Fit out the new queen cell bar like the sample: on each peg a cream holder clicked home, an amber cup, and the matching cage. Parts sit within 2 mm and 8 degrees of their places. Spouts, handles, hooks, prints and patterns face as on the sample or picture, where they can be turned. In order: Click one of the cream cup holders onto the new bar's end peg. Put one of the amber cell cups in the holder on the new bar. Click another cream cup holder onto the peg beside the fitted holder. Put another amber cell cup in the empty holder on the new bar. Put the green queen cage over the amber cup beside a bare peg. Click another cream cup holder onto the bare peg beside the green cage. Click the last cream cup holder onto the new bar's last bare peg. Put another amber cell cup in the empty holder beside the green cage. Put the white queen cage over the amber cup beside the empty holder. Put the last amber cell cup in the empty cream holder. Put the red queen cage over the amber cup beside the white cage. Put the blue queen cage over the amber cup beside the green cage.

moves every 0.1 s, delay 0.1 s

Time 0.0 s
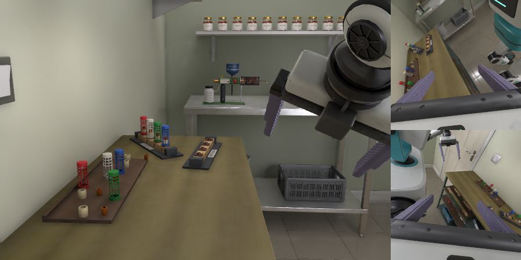C513 R622512479434551444427478565128e678548543 L544538375506562578587536465128e585543286

hold
B505500503
B518500509
B534501517
B546501523
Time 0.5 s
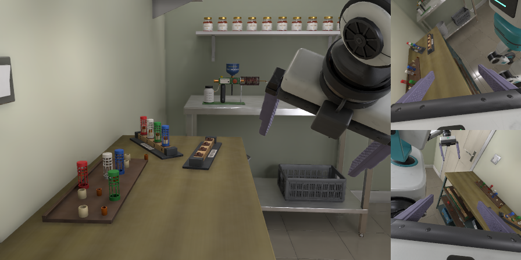C513 R614512480436550442426478563128e667548545 L538537374503562578588536468128e581543286

B548501524
B542500520
B528500514
hold
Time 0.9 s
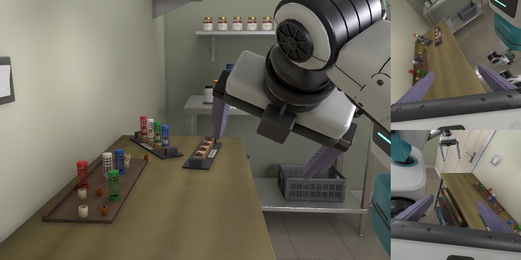C513 R592513482440551438422479559128e645548550 L523538372499562578589535473128e573543287

hold
hold
hold
hold
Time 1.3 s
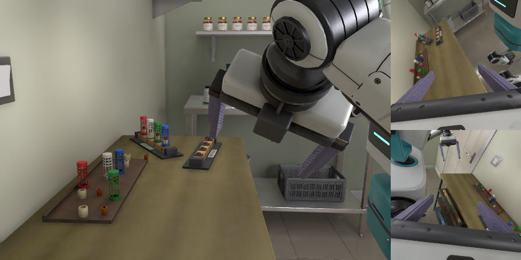C513 R592512482440551438422478558128e642548551 L523538372499562578590536473128e572543286

hold
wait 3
R500498500
R500496501499499501500
R500494501498498502500
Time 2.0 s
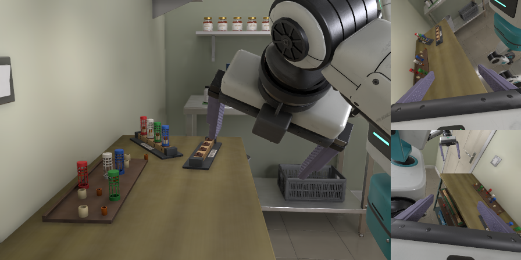C513 R592512482440550438422478558128e642547551 L523538372499562578590536473128e572543286

R499492502498498503500
R499489502498498504500e494502501
R499487503497497505500e489503501
R498485503497496505500e491501501
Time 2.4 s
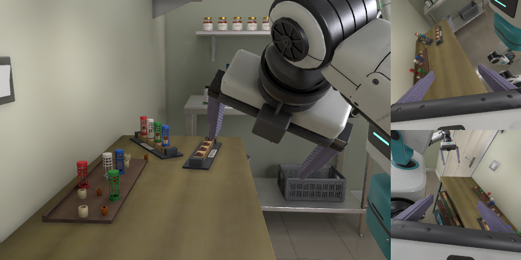C513 R591508483439545434421476556128e639548551 L523538372499562578590536473128e572543286

R498483504496496506500e492500500
R496480505495497506500e490502501
R492478508493497506500e485504501
R486476512492498505500e483504501
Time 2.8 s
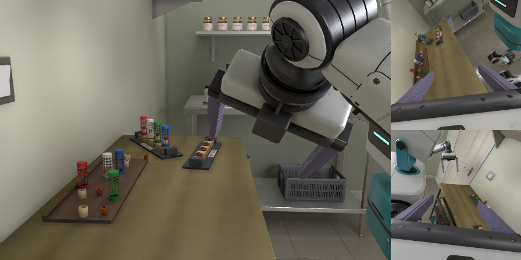C513 R590500485440535428420473554128e635549551 L523538372499562578590536473128e572543287

R477476516489499503500e480504500
R464478520487502500500e475505499
R449483524484505496500e471506498
R436490526483508491500e466506496
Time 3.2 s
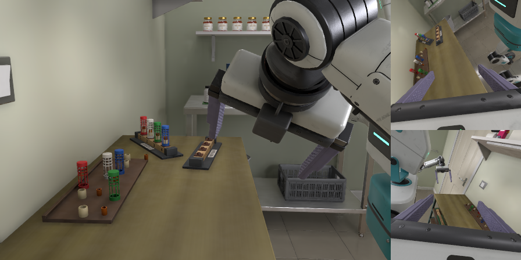C513 R577490492439521424421481558128e624551551 L523538372499562578590536473128e572543287

R424499525483510487500e464506494
R416508522484511484500e463504492
R410519516486512482500e463504490
R408528509489513482500e461503487
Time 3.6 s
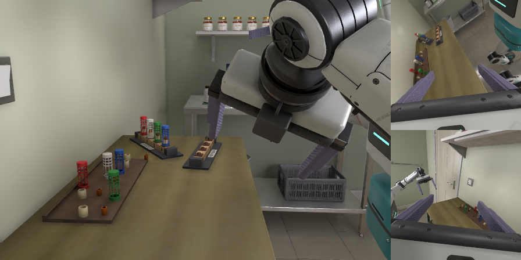C513 R548490501434516427427509568128e612552549 L523538372499562578590536473128e572543286

R411535502493514482500e462502485
R415540496496514482500e464498484
R421543492500515483500
R427545489503515485500
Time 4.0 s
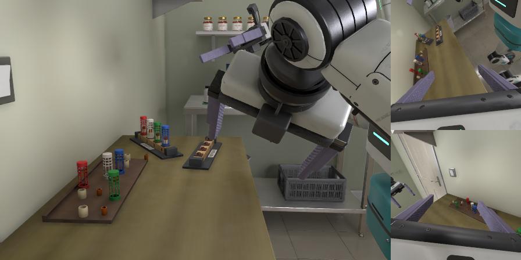C513 R510504502427528438447535577128e595551542 L523538372499562578590536473128e572543287

R435544488506514487500
R443543488508514489500
R450538489510514491500e476489481
R457534491512513493500e479486482
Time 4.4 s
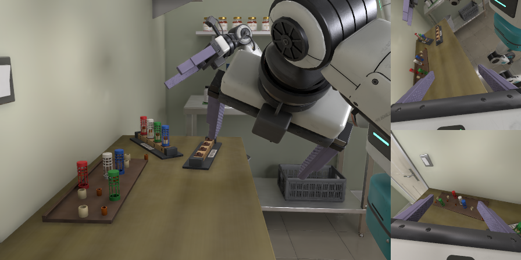C513 R478525496424550459474535590128e578546531 L523538372499562578590536473128e572543287

R463528494513512495500e482489482
R469523496512511497500e483489483
R474518498512509499500e486491484
R479512500511508500500e488490486
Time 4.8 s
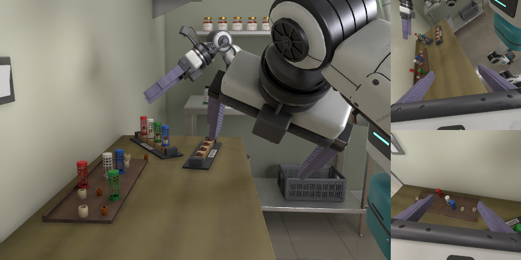C513 R462537494423561482492518598128e571540524 L523538372499562578590535473128e572543287

R483509500510507501500
R486506501509506501500
R490503501507504501500
R493501501504503501500
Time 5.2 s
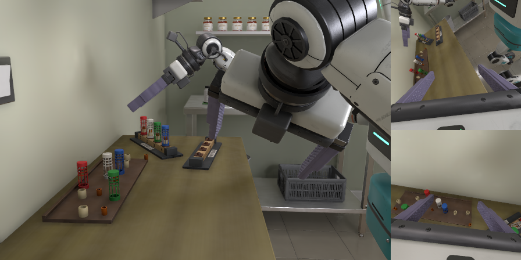C513 R456540494422562498501504600128e568538520 L523538372499562578590536473128e572543286

R496501500502502500500
R499501500501500500500
R500500500
hold
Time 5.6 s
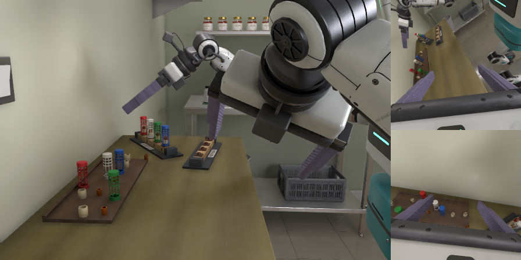C513 R454540494421562503503500600128e566537518 L523538372499562578590536473128e572543286

hold
hold
hold
R500507500500500500460
R499515500500500500460
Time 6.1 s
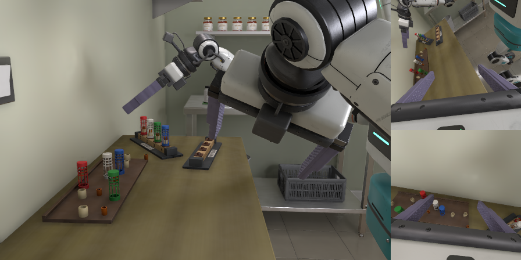C513 R454541494421561502503500600128e567537518 L523538372499562578590536473128e572543286

R497525500500500500460
R496532500
R495535500
R495532501500500500460
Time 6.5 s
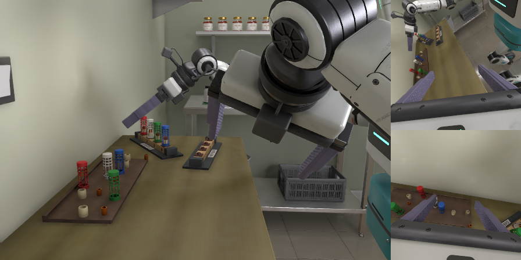C513 R453552494421562502503500600101e567543519 L523538372499562578590536473128e572543286

R495525500500500500460
R496517500500500500464
R498509500
hold
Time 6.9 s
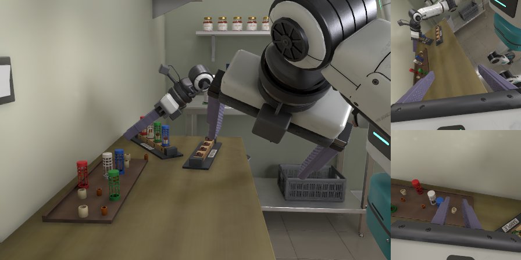C513 R451562494421562502503500600035e568549519 L523538372499562578590536473128e572543286

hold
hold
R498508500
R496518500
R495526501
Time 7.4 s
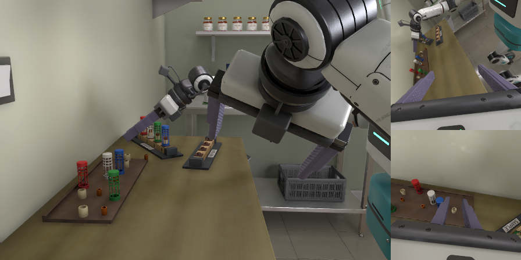C513 R450563494421562502503500600035e568549519 L523538372499562578590536473128e572543286

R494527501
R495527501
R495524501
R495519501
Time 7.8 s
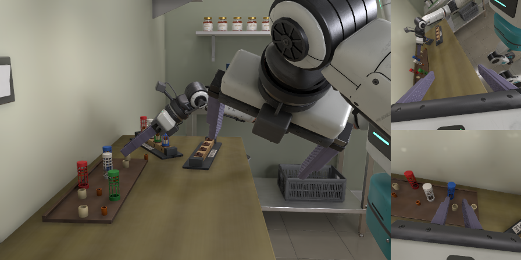C513 R448575494421562502503500600035e568554519 L523538372499562578590536473128e572543286

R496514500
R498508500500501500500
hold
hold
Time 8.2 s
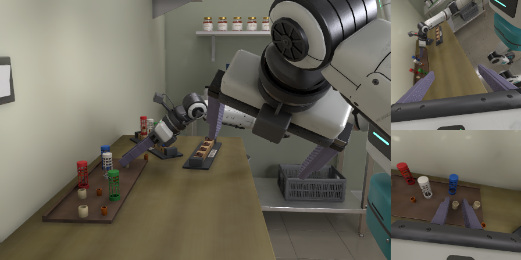C513 R446582495421562503504500600035e568557517 L523538372499562578590536473128e572543286

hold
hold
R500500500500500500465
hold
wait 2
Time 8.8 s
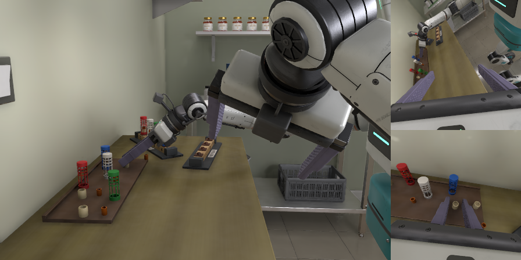C513 R446581495421562503504500600021e568557517 L523538372499562578590536473128e572543286

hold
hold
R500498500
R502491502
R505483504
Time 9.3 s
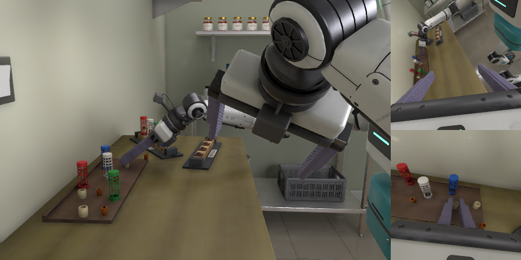C513 R446581495421562503504500600018e568557517 L523538372499562578590536473128e572543286

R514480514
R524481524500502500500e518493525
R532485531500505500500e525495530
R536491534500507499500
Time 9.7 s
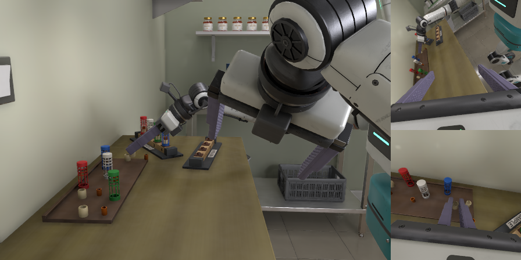C513 R454572502421561505506500600018e575554527 L523538372499562578590536473128e572543287

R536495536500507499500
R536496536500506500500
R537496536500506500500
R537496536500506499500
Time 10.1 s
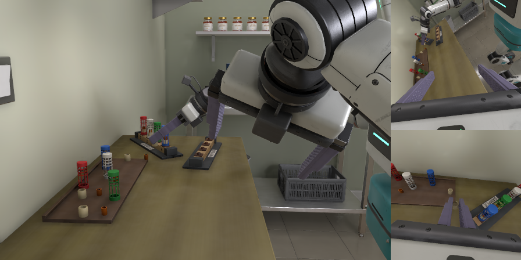C513 R470570518422561513516500599018e590554539 L523538372499562578590536473128e572543287

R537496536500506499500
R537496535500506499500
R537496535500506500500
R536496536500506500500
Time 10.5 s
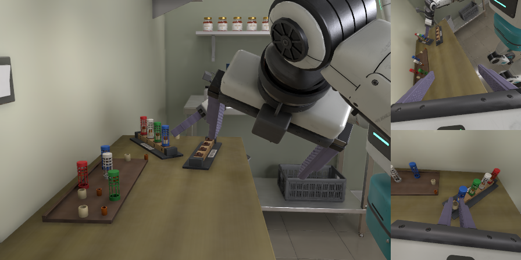C513 R484568532423561519524500597018e601553545 L523538372499562578590536473128e572543287

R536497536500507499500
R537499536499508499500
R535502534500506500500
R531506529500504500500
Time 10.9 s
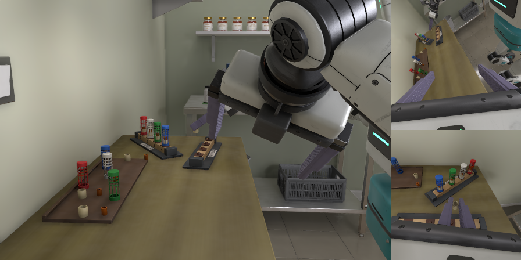C513 R503567549426561528535500594018e623548551 L523538372499562578590536473128e572543287

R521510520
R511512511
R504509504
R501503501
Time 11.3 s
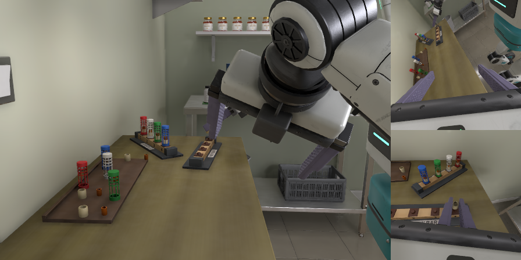C513 R511571557427561529537500593018e632545552 L523538372499562578590536473128e572543287

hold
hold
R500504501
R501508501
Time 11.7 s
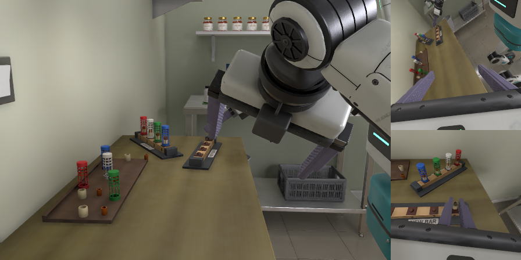C513 R511572557427562529537500593018e632545552 L523538372499562578590536473128e572543287

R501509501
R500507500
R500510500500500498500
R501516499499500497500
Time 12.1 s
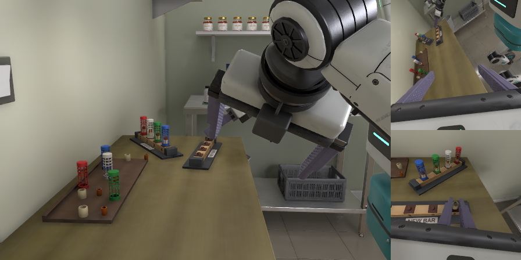C513 R511575557427561530537500593018e633545552 L523538371499562578590536473128e572543287

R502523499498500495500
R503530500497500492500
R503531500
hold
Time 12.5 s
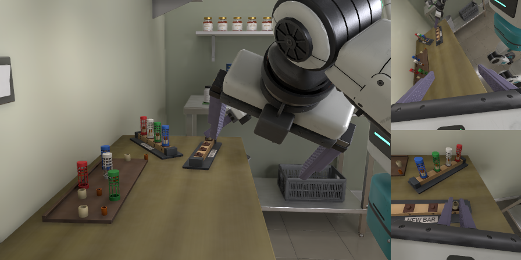C513 R511576557428562529537500593018e632546552 L523538371499562578589536473128e572543286

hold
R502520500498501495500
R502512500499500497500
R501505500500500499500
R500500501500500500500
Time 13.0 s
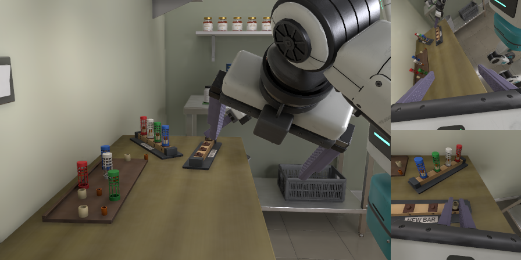C513 R511576557427562529537500593018e633546552 L523538371499562578590536473128e572544286

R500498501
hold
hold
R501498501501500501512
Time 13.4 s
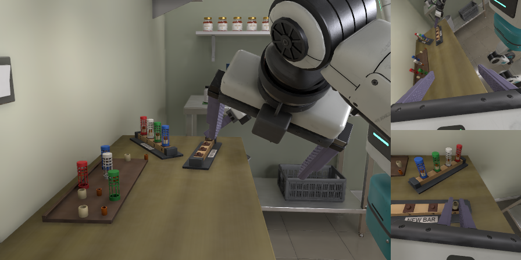C513 R511576557427562529537500593018e633546552 L523538372499562578590536473128e572544287

hold
hold
hold
hold
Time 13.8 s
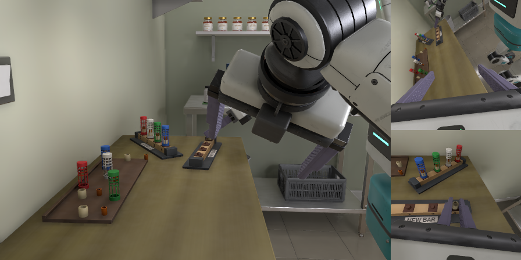C513 R511575558427561530537500593030e634545552 L523538372499562578590536473128e572543287

R499501499
R500496498
R502487495
R500481485
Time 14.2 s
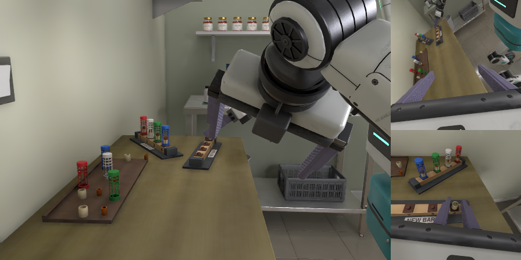C513 R511575557427561530537500593030e633545552 L523538372499562578590536473128e572543287

R493481471e480502500
R486485459500497500500
R482491453500492500500
R480496451500491499500
